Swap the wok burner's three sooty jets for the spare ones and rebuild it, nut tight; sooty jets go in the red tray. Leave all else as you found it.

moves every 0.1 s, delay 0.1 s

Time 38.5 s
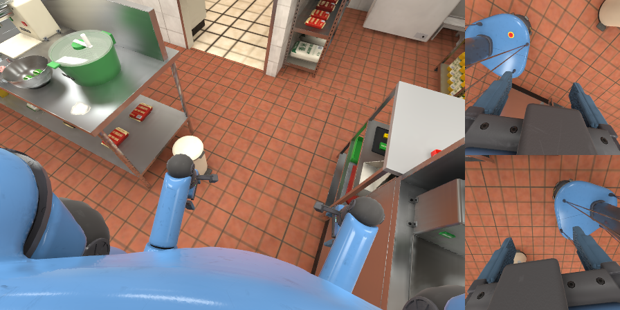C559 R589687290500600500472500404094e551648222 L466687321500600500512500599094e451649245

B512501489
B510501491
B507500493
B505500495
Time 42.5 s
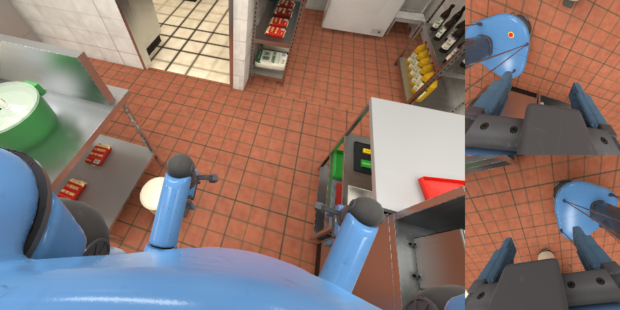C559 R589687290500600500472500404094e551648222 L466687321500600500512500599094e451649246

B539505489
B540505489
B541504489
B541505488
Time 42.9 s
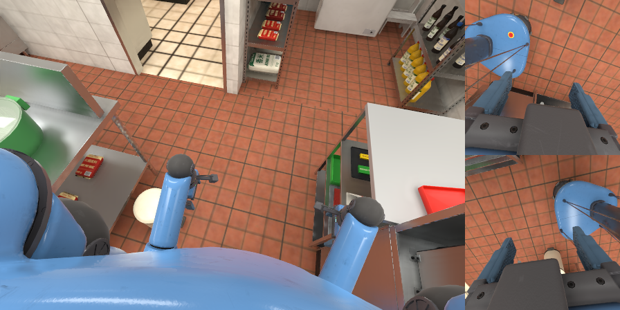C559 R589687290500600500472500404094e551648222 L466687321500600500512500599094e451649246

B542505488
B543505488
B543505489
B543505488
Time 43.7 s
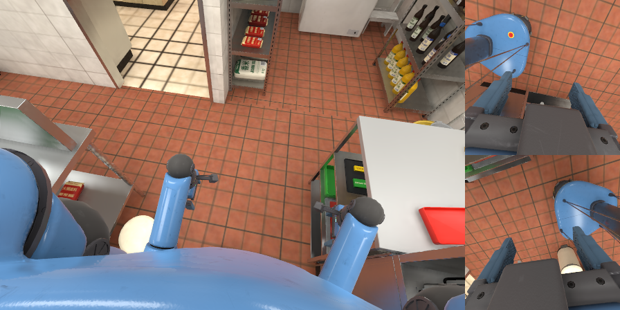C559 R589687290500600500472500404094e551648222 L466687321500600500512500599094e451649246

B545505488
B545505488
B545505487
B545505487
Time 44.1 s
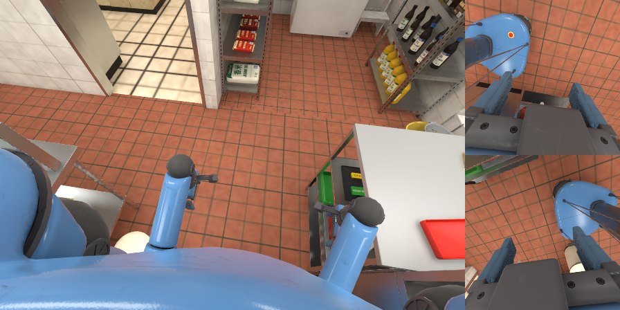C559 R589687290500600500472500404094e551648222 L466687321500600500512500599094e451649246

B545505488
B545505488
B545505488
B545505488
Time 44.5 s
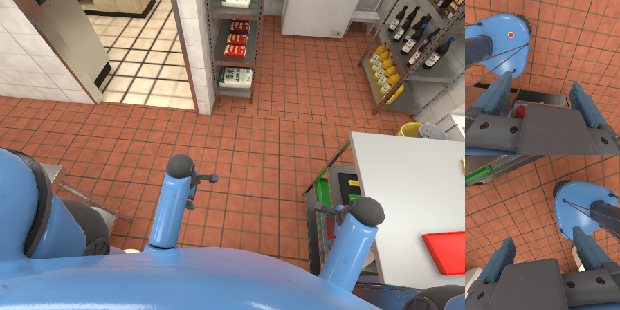C559 R589687290500600500472500404094e551648222 L466687321500600500512500599094e451649246

B545505488
B544505487
B544505487
B544505488
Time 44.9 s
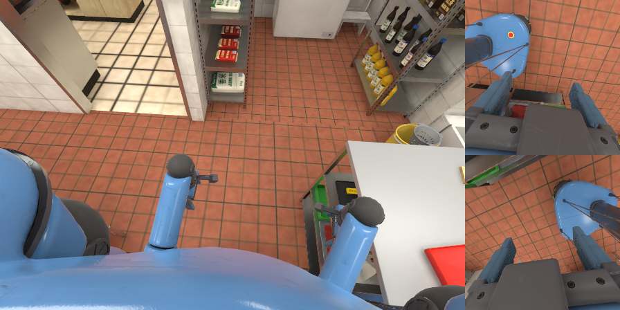C559 R589687290500600500472500404094e551648222 L466687321500600500512500599094e451649245

B544505489
B543505488
B542505488
B542505489
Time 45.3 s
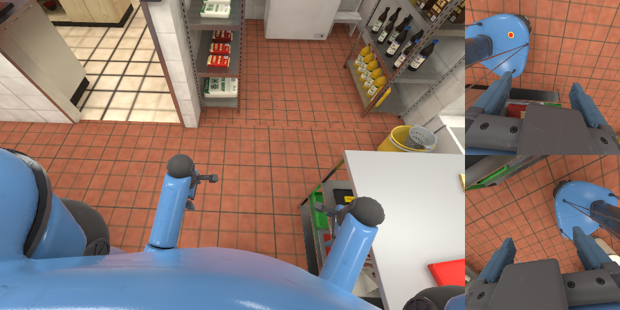C559 R589687290500600500472500404094e551648222 L466687321500600500512500599094e451649245

B541505489
B540505489
B540505489
B540505489
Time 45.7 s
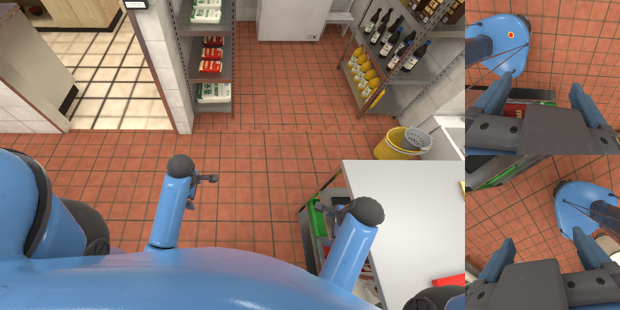C559 R589687290500600500472500404094e551648222 L466687321500600500512500599094e451649246

B539504489
B537504490
B536504490
B536504490
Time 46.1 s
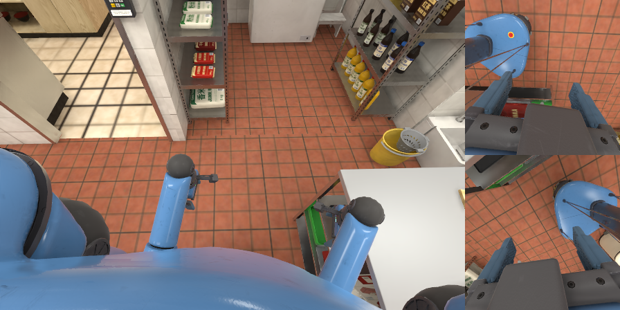C559 R589687290500600500472500404094e551648222 L466687321500600500512500599094e451649245

B535504490
B534504491
B533504491
B533504491
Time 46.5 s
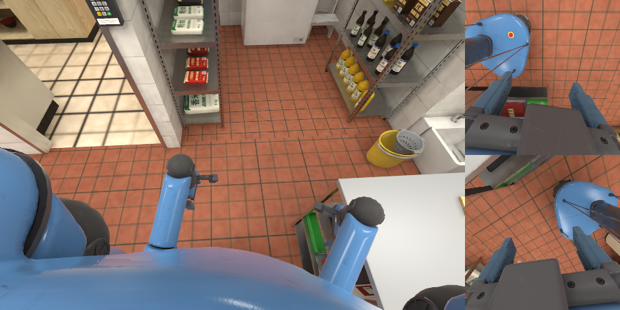C559 R589687290500600500472500404094e551648222 L466687321500600500512500599094e451649245

B531504491
B530504492
B529504492
B528503493
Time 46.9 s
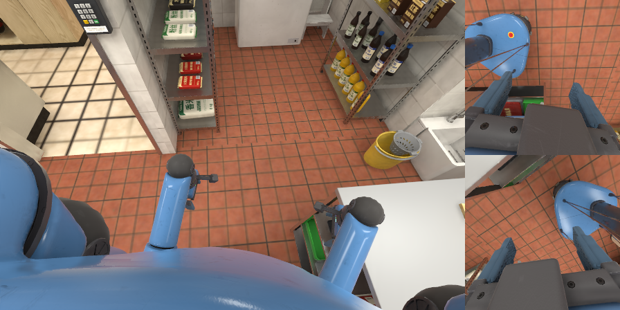C559 R589687290500600500472500404094e551648222 L466687321500600500512500599094e451649245

B526503493
B525503493
B524503493
B523503494
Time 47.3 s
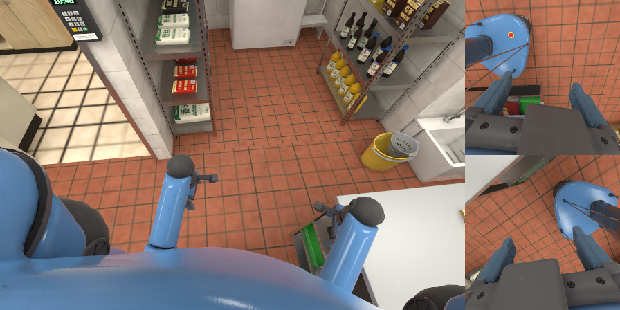C559 R589687290500600500472500404094e551648222 L466687321500600500512500599094e451649245

B521502494
B520502494
B519502495
B518503496
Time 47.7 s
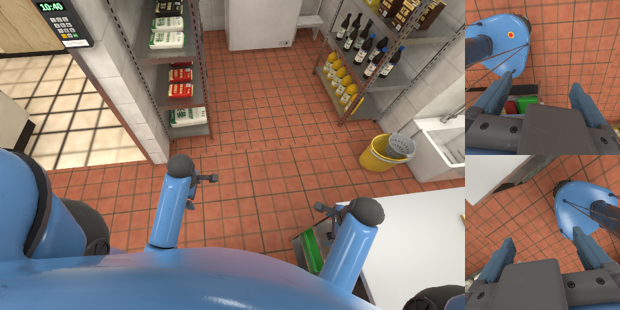C559 R589687290500600500472500404094e551648222 L466687321500600500512500599094e451649245

B516502496
B514502496
B513501496
B512501497
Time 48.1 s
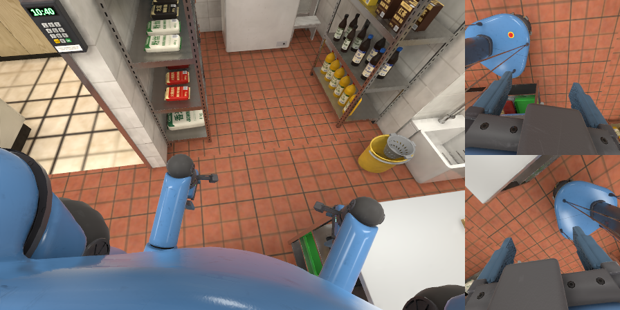C559 R589687290500600500472500404094e551648222 L466687321500600500512500599094e451649245

B510501497
B509502497
B507501498
B506501499
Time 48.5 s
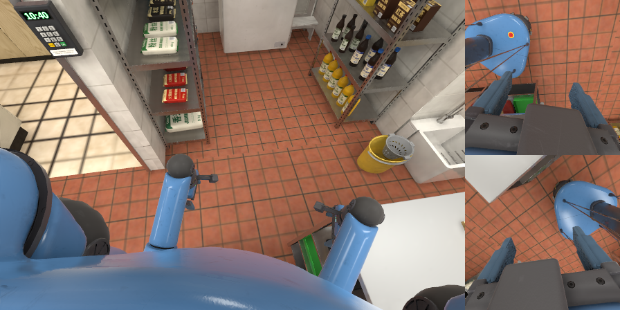C559 R589687290500600500472500404094e550648222 L466687321500600500512500599094e451649245

B504500499
B503500499
hold
B501501499
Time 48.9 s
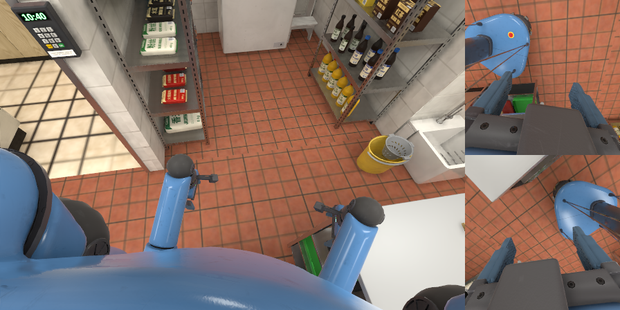C559 R589687290500600500472500404094e551648222 L466687321500600500512500599094e451649245

B502502497
B504504495
B506505493
B507507490
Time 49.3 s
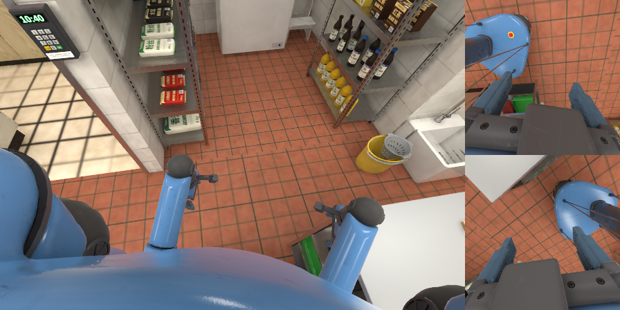C559 R589687290500600500472500404094e551648223 L466687321500600500512500599094e451649246

B509509487
B511510485
B512512483
B514513480
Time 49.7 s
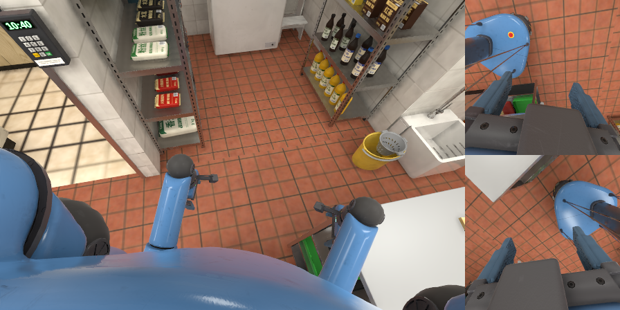C559 R589687290500600500472500404094e550648222 L466687321500600500512500599094e451649246

B516515478
B518516476
B519518473
B520520471
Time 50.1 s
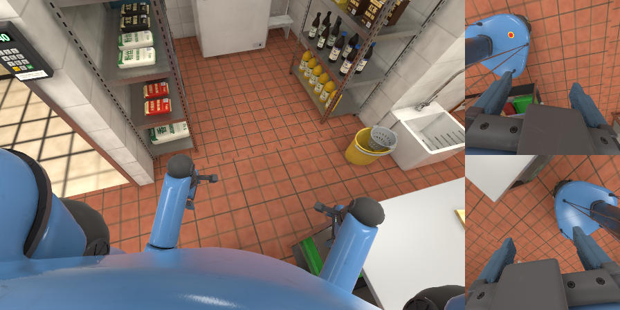C559 R589687290500600500472500404094e551648223 L466687321500600500512500599094e451649246

B522521469
B524522467
B526523464
B527525463
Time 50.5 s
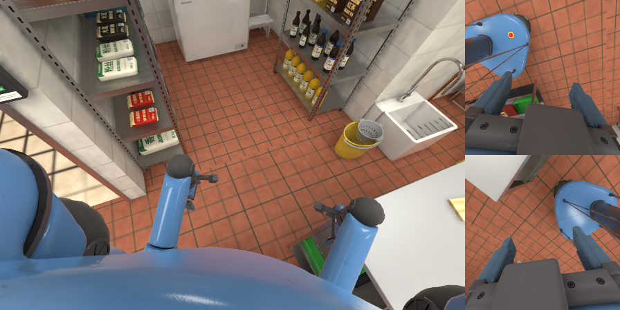C559 R589687290500600500472500404094e551648223 L466687321500600500512500599094e451649246

B529526461
B530528458
B531528456
B533530455
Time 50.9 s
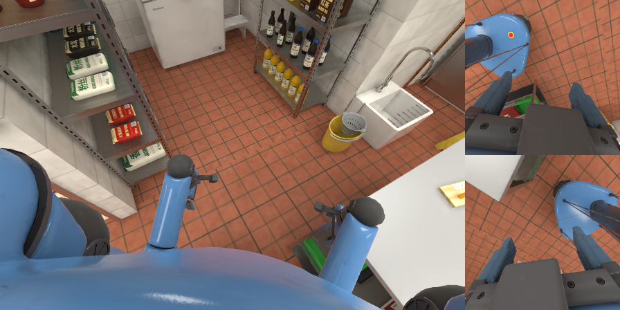C559 R589687290500600500472500404094e551648222 L466687321500600500512500599094e451649246

B534531454
B535532451
B536532450
B538534448
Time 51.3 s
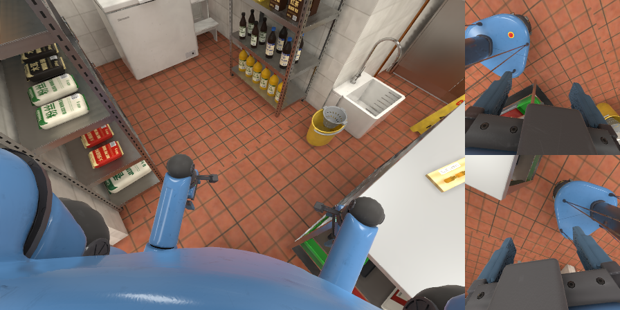C559 R589687290500600500472500404094e551648223 L466687321500600500512500599094e451649246

B539535447
B540535446
B541536445
B542537443
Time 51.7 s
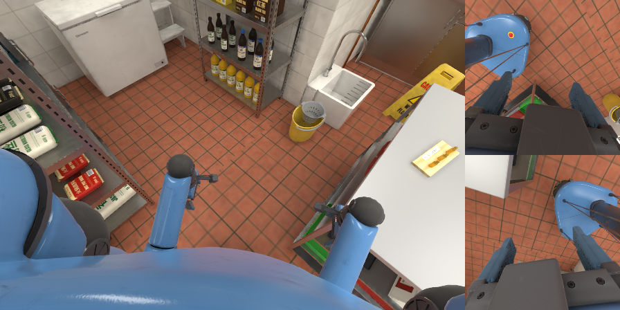C559 R589687290500600500472500404094e551648223 L466687321500600500512500599094e451649246

B542538442
B543538441
B544539440
B545539439
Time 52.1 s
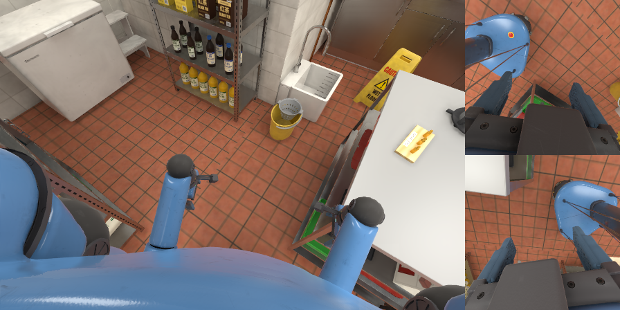C559 R589687290500600500472500404094e551648223 L466687321500600500512500599094e451649246

B545540438
B546540438
B546541438
B547541437
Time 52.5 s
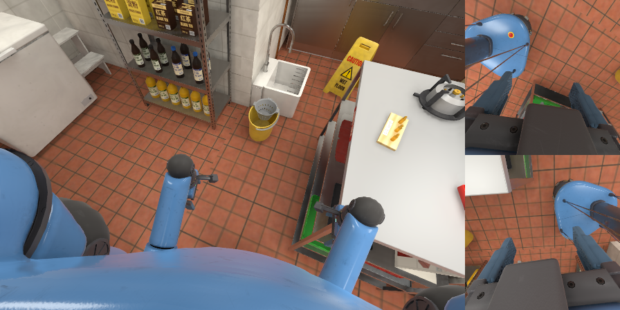C559 R589687290500600500472500404094e551648222 L466687321500600500512500599094e451649246

B547541436
B547541436
B547541436
B547541436
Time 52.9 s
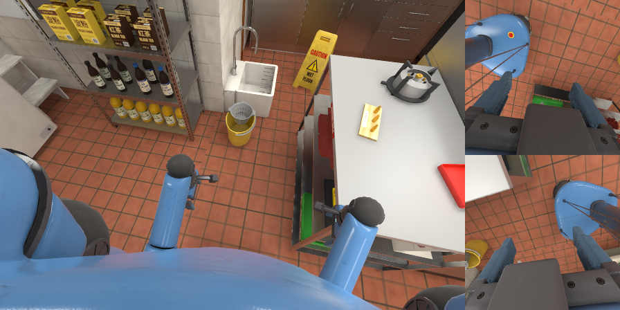C559 R589687290500600500472500404094e551648222 L467687321500600500512500599094e451649246

B547541436
B547541436
B547541436
B547541437
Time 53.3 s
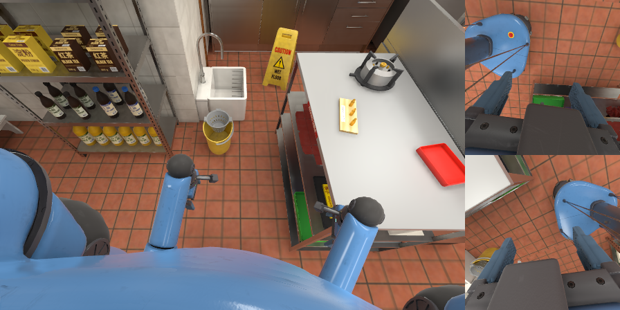C559 R589687290500600500472500404094e551648223 L466687321500600500512500599094e451649246

B546541437
B546540438
B545540438
B545540439
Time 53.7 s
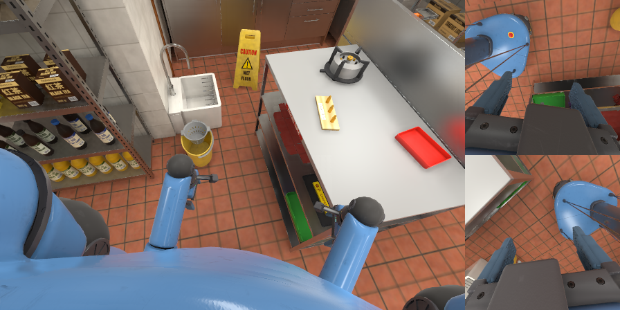C559 R589687290500600500472500404094e551648222 L467687321500600500512500599094e451649246

B544539440
B544538440
B543538441
B542538443
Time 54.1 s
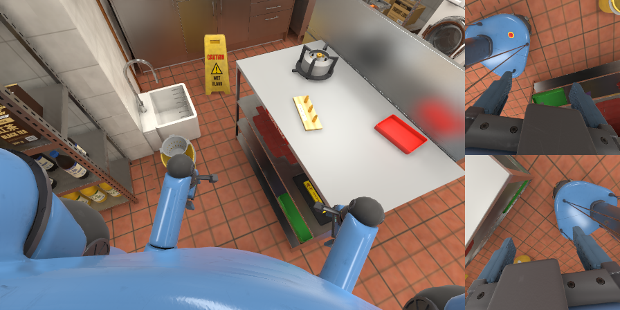C559 R589687290500600500472500404094e551648222 L466687321500600500512500599094e451649246

B541537444
B540536445
B539535446
B538534448
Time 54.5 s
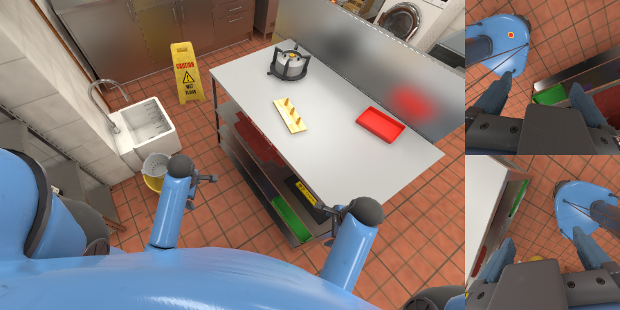C559 R589687290500600500472500404094e551648222 L467687321500600500512500599094e451649246

B537533449
B536532451
B535531453
B534530454
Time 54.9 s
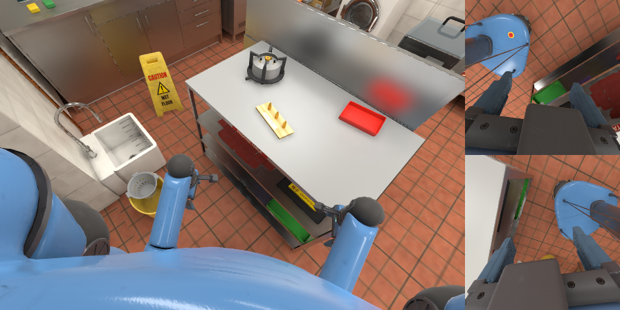C559 R589687290500600500472500404094e551648222 L466687321500600500512500599094e451649246

B532529455
B530528457
B529527460
B528526462
